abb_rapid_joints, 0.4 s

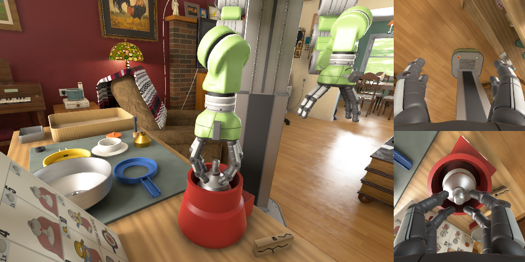R joints 2 33 19 44 140 118 51, 634 -213 154, 0 0 -100, 3 100 0, 37, tips 18 -27 146, 18 26 146, -18 16 147, -18 -17 147. L joints -15 -47 82 80 115 154 -141, 369 123 245, 0 0 -100, 0 -100 0, 126, tips 18 74 147, 18 -74 147, -18 -74 147, -18 74 147. Torso joints 805. Base. Camera 1024 -211 395, -93 -11 -34, -13 99 4
T_ROB_R: MoveAbsJ [1.6,32.5,18.8,44.5,140.4,117.6,50.6], vmax, fine, tool0;
T_ROB_R: g_MoveTo 37.3;
T_ROB_R: Set_thumb [18.3,-26.9,146.2];
T_ROB_R: Set_index [18.4,26.4,146.5];
T_ROB_R: Set_middle [-18.4,15.6,146.7];
T_ROB_R: Set_ring [-18.4,-16.9,146.6];
T_ROB_L: MoveAbsJ [-14.5,-46.9,82.3,79.7,114.8,154.0,-140.7], vmax, fine, tool0;
T_ROB_L: g_MoveTo 126.1;
T_ROB_L: Set_thumb [18.4,74.0,146.6];
T_ROB_L: Set_index [18.4,-74.1,146.5];
T_ROB_L: Set_middle [-18.4,-74.1,146.5];
T_ROB_L: Set_ring [-18.4,74.1,146.5];
Set_torso [804.5];
Set_base [0.0,0.0,0.0];

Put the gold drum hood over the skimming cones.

T_ROB_R: MoveAbsJ [2.1,28.9,27.2,47.0,133.5,129.1,43.2], vmax, fine, tool0;
T_ROB_R: g_MoveTo 35.4;
T_ROB_R: Set_thumb [18.3,-26.5,146.2];
T_ROB_R: Set_index [18.4,26.2,146.4];
T_ROB_R: Set_middle [-18.4,25.4,146.3];
T_ROB_R: Set_ring [-18.4,-25.8,146.4];
T_ROB_L: MoveAbsJ [-14.6,-47.0,82.4,79.8,114.7,154.0,-140.7], vmax, fine, tool0;
Set_base [0.0,0.1,0.0];
